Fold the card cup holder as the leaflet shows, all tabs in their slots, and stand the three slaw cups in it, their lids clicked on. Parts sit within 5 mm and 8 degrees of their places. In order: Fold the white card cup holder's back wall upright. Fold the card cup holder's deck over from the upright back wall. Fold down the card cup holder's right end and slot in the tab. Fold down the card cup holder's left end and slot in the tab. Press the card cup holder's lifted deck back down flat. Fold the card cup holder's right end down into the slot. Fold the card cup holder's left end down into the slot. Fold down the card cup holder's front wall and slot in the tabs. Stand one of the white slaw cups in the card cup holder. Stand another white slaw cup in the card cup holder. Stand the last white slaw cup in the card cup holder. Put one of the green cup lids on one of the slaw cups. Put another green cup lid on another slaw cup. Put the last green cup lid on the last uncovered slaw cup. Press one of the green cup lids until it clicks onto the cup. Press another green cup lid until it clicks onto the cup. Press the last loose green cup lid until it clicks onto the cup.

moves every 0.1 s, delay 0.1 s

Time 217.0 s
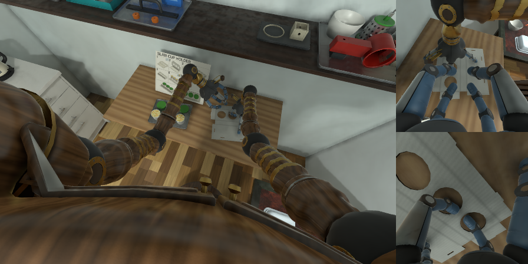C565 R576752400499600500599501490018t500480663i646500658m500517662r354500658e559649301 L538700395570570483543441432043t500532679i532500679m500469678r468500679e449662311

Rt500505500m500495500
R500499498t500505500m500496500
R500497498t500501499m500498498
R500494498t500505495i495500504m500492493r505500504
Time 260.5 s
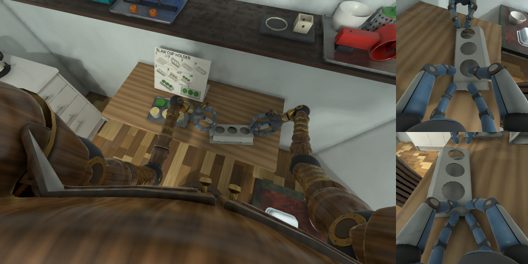C565 R595733365423564495547562562032t500474679i526500678m500525679r475500679e605653281 L523723370576564489543438435046t500533679i533500679m500468679r467500679e446674275

L497509497t500495500i495500500m500505500r506500500
L496517496500501500500t500495500i495500500m500505500
L496519496t500499499i499500499m500501499r502500499
L498517498t500494498i490500496m500510496r510500496
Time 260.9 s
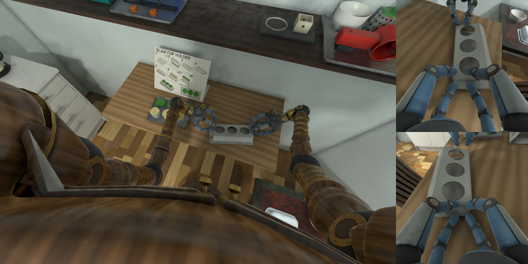C565 R595733365423564495547562562032t500474678i526500678m500525679r475500679e605653281 L522728369576564489543437435036t500528679i528500679m500472679r472500679e446674275

R497500499 L499513498t500498500i498500500m500502500r502500500
R496501499501501500500 L499509498501500500500t500495498i492500497m500508497r508500497
R495501499502501500500 L501506498502500500500t500489494i483500491m500517491r517500491
R495500499502500499500 L502503498503500500500t500485492i478500488m500522488r522500488
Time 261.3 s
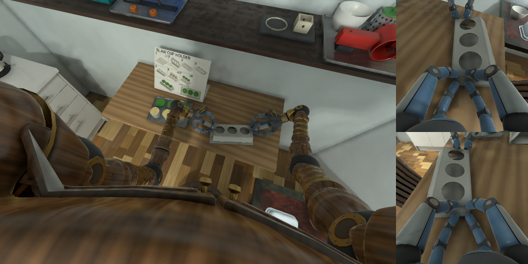C565 R594734365423564496548562562031t500475678i526500678m500525679r474500679e604654279 L521733368576564489543438434026t500524677i522500676m500478677r479500676e446674274

R495500499502500499500 L503501498t500490496i487500493m500514493r514500493
R495500499r500499500 L503500499t500501502i502500502m500498502r498499502
R495499499t500499500 L503499500t500512506i515499508m499484508r484499508
R496499500 L502500499r484499508
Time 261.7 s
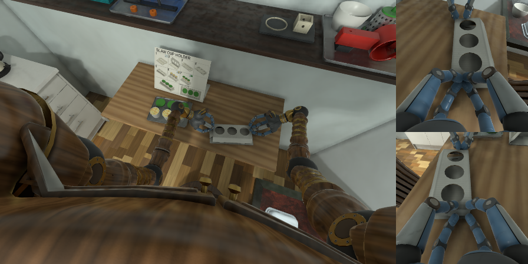C565 R592734366424565497548560564032t500475678i526500678m499526679r474501679e603656278 L523734368576564490543439433008t500516674i512501672m501489671r490501671e447675274

Lm500485507r484499508
Lt500502501m501488506r485499507
Rt500500501m502500500r501498500 Lm501493504r490500505
Lm501494503r492501503
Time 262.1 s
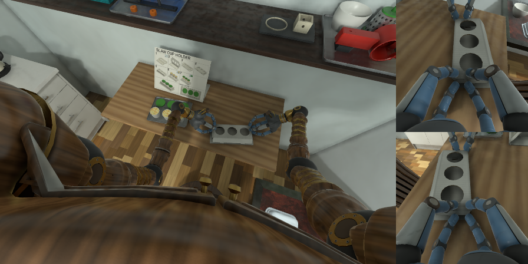C565 R592734366424565497549560564032t500474678i526500678m499526679r474500679e602656278 L523734368576564490543439433032t500526679i525500678m499475678r473499679e446675274

L501500499r499501500
Lr504501498
R496500499 L502500500r505500498
R496500499498500501500 L502500500499500500500m502499501r506500498
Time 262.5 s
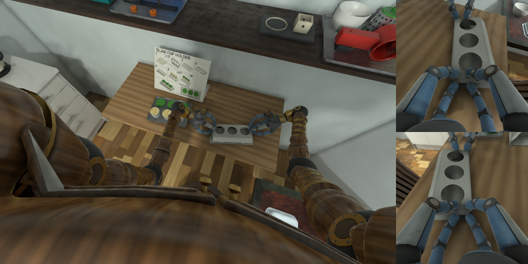C565 R592734366424565497549560564033t500474679i526500678m500526679r475500678e602656278 L523734368576564490543439433036t500526679i525500678m499471680r470499680e447675274

R496502499494500501500 L502501500495500500500r506501498
R496503499493500501500 L502502500492500499500m502502500
R496502497495500500500 L502501498r506502498
R495501496498500500500r498499501 L502501495m501502499
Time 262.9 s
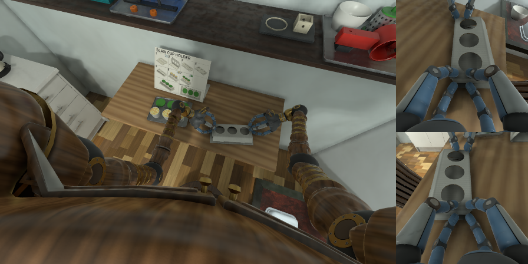C565 R592734366423564493548565559032t500474679i526500678m501525678r475500678e604653282 L523734368576564486543435438035t500526679i525501678m501471680r473499679e447674277

R495501494m500501501 L502501494m500502499
R496501494 L503500494i500498500m500503499
R496501495 L503500495m500503499
R495501495 L502500496m500504499r503503499
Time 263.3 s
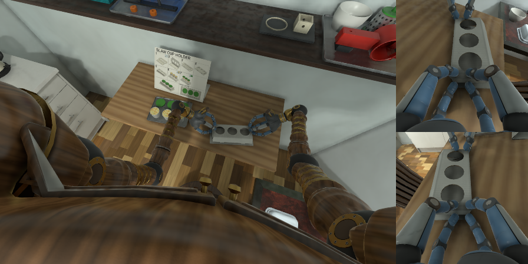C565 R592734365424564492549565558032t500474679i526500679m500526679r475500678e603654281 L523734367576564486543435438035t500526679i526501679m500471680r475499679e447674276

R495501495m501501501 L502501496
L502501496i499497501m500505499
Lm500505498r503503499
R496501497r498498501
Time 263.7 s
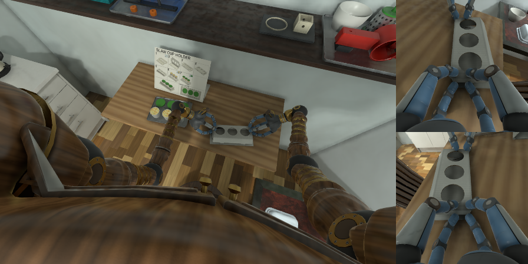C565 R592734364424564492549565558032t500474679i526499679m500526679r475500678e603654280 L523734366576564486543435438034t500526679i526501679m500472680r475499679e447674275

Ri499501500 L502501497m501505498r503503499
Lr503504499
R495500498499500499500 L502501498499500502500i499496500
R495499498497500495500 L503500498497500507500r502504499
R495499498496499492500r498498502 L503499498496500510500i499496499
